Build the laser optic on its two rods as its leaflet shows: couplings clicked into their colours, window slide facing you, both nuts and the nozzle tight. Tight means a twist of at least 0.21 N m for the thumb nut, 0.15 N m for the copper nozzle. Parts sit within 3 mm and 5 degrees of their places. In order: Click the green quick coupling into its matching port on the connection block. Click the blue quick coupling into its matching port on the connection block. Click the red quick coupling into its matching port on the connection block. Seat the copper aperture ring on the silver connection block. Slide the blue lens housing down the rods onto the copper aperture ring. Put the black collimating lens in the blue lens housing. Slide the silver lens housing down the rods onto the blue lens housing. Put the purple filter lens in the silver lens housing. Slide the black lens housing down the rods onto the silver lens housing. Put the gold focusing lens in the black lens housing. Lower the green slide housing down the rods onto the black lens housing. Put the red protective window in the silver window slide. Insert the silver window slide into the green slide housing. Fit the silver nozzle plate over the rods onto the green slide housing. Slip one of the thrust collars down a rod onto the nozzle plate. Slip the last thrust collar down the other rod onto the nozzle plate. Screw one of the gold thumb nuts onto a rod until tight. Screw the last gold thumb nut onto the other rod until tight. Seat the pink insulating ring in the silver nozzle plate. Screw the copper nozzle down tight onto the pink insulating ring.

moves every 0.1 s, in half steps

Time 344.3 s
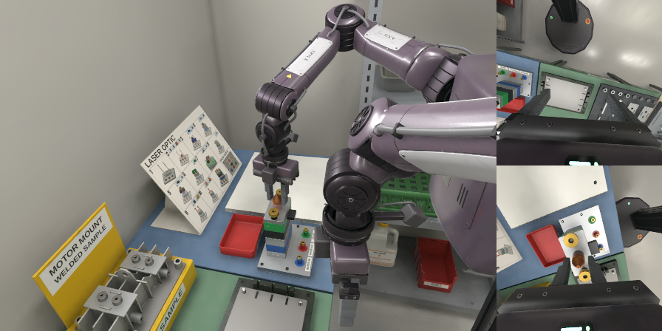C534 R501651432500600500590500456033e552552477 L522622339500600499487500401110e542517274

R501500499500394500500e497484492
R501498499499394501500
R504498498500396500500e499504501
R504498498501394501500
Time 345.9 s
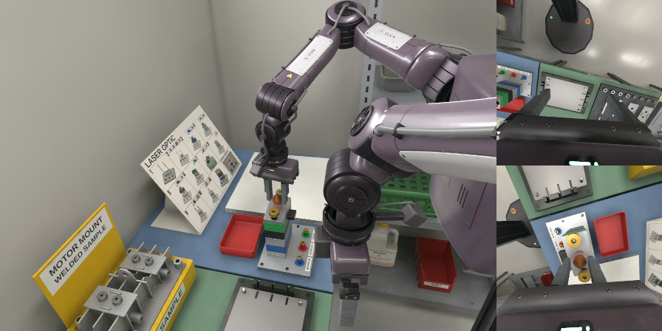C534 R501651432500600500407500537033e552551476 L522622339500600499487500401110e542518274

R501498499500402500500e497498497
R501498499500440500500
R503498500500478500500
hold
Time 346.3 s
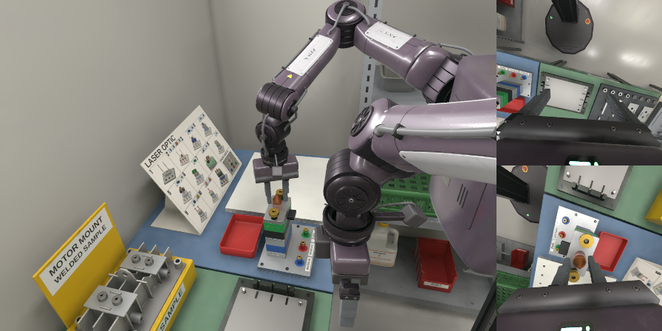C534 R501651432500600500400500490033e552550476 L522622339501600499487500401110e542518274

R503498497500500500467
hold
hold
R503500500
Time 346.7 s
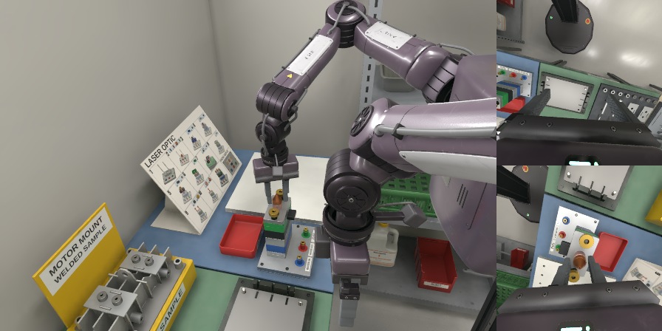C534 R501651432500600500401500490033e552550476 L522622339500600499487500401110e542518274

hold
hold
hold
hold
R503500500500546500500
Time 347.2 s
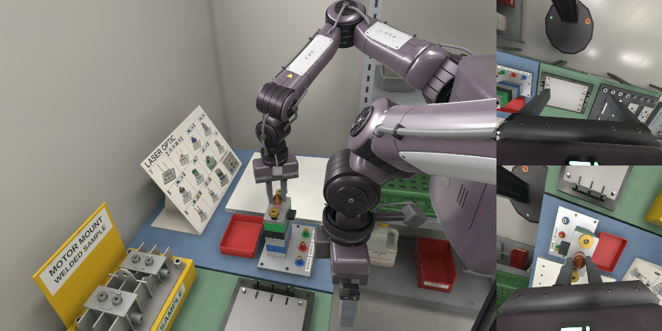C534 R501651432500600500400500494024e552550476 L522622339501600500487500401110e542518274

R503500500500594500500
R503500500500610500500
R506500500500610500500
R506500500500610500500e499514504
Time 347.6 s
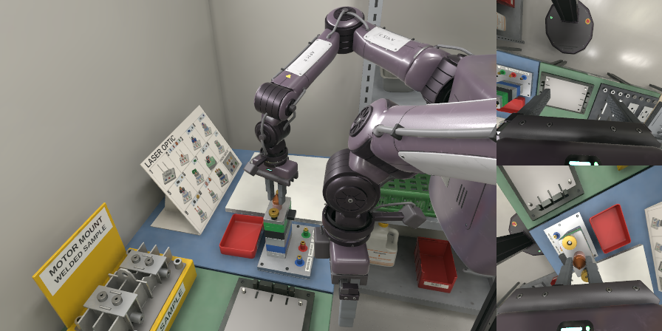C534 R501651432500600500428500569024e553554478 L521622339501600499487500401110e542518274

R506500500500610500500
R507500498500610500500
R507500498500610500500
R508500497499610499500e496510499
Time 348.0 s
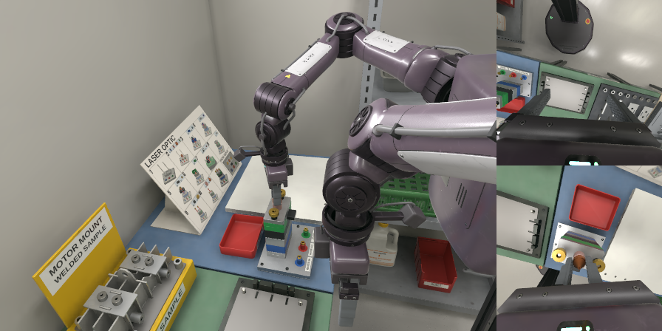C534 R501651432499600500492500600024e553558479 L521622339501600499487500401110e542517274

R508500497499610499500e497510500
R507500496499610499500e494498495
R507498496499610499500e494496495
R507500496499610499500e496506499
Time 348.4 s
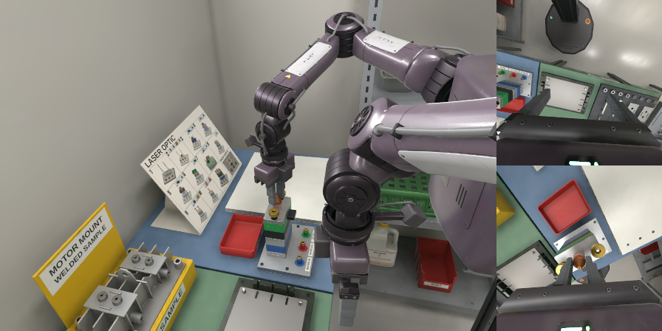C534 R501651433499600501576500565024e553558479 L522622339501600499487499401110e542518273

R507500493499610499500e494502497
R507498493499610499500e494494495
R505498494499608499500e496500496
R504498493500608500500e496508499
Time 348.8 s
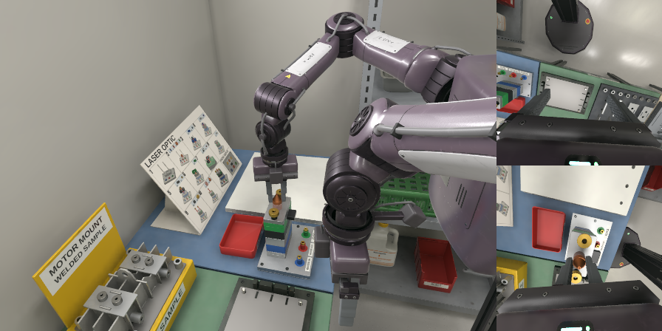C534 R501651433500600501599500489024e553558479 L522622339501600499487499401110e542518274

R504498493499610501500e496498496
R504498493499612501500e496496496
R504498496499614499500e496506499
R506500497499612499500e496504499
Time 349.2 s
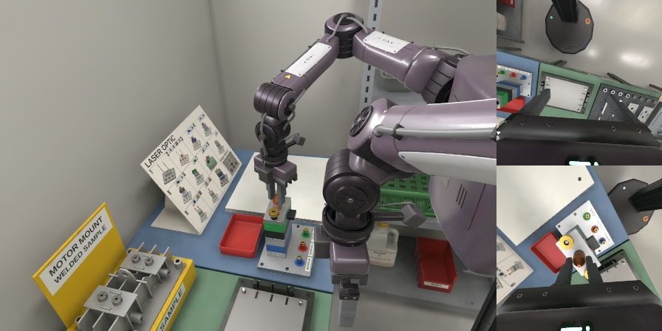C534 R501651432500600501568501426025e553558479 L521622339501600499487500401110e542518273

R506500497499614499500e496496496
R506500497500612500500
R504498496500604500500
R501498496500566500500e496504499
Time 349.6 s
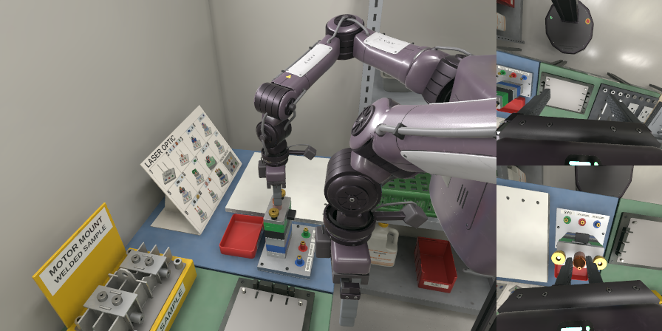C534 R502651432500600500486500401025e553559479 L522622339500600499487500401110e542518273

R500498497500524500500
hold
R500498497
R500498497499502501510
R500498497499502501509
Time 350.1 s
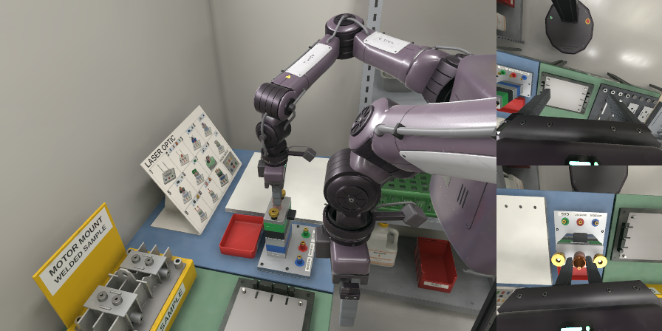C534 R502651432501600500482500402024e553559479 L522622339500600499487500401110e542518274

hold
hold
hold
hold
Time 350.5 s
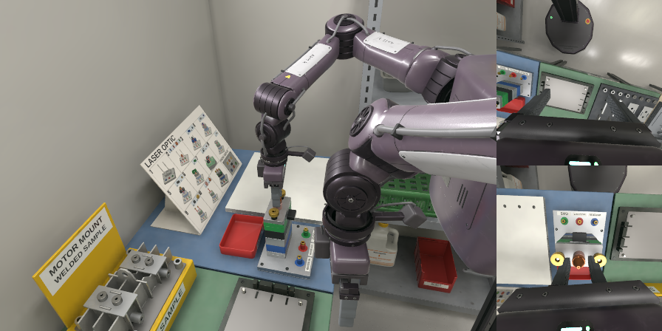C534 R501651432500600500482500402033e553559479 L522622339501600499487500401110e542518274

hold
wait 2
R501482499
R503462500e503474494
R506446505e510460495
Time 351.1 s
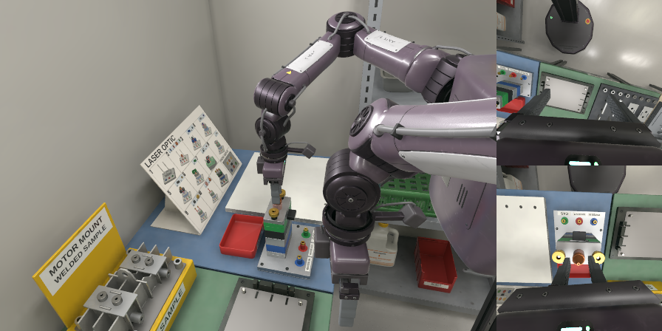C534 R501648432500600500481500402033e554556479 L521622339501600499487500401110e542518274

R508438512500500500527e518456498
R512442528e528462505
R517450543e537470510
R520458554e542484517
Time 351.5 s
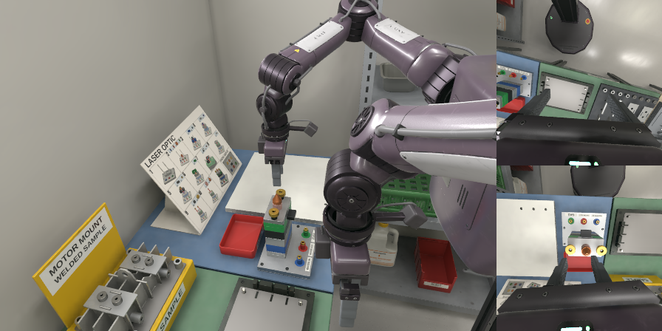C534 R503635438500600500481500402052e561548481 L522622338501600500487500401110e542518273

R520464557e540494518
R516472545
R511480529
R508490512
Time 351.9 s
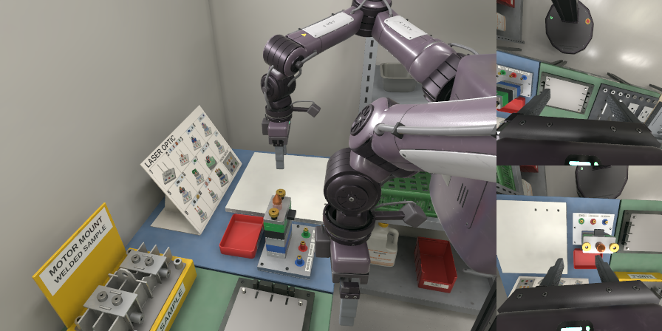C534 R507629449500600499481499402060e570548485 L522622339500600499487499401110e542518274

hold
hold
hold
hold
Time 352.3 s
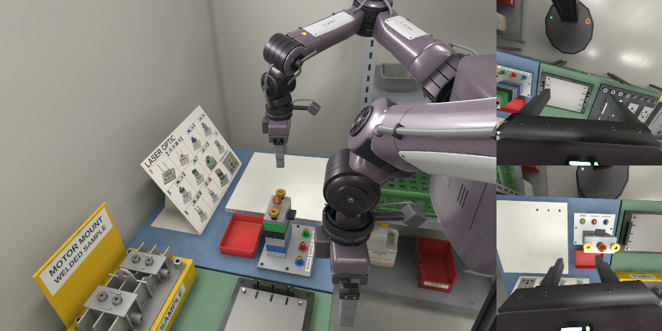C534 R507629449500600500481500402060e570548485 L522622339501600499487500401110e542518274

hold
hold
R501498499
hold
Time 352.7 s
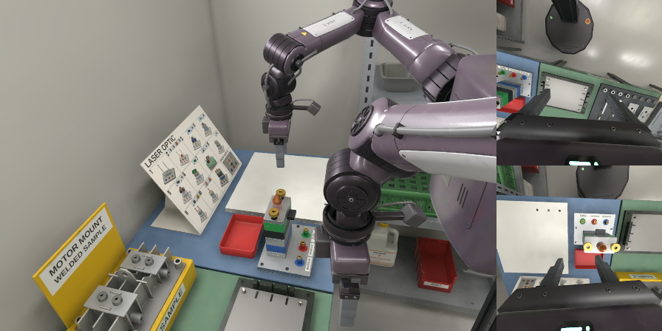C534 R507629449500600500481500402060e570548485 L522622339500600499487499401110e542518274

hold
hold
hold
hold
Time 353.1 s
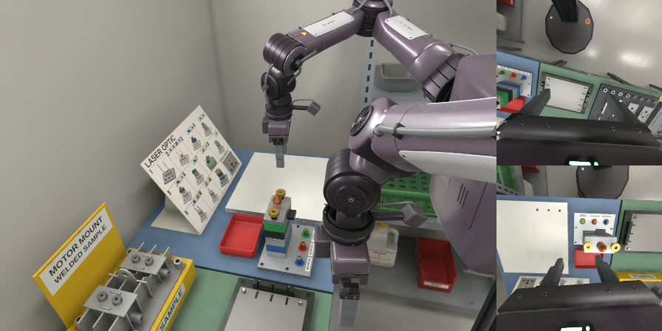C534 R507629449500600500481500402060e570548485 L522622339500600499487500401110e542518274

done
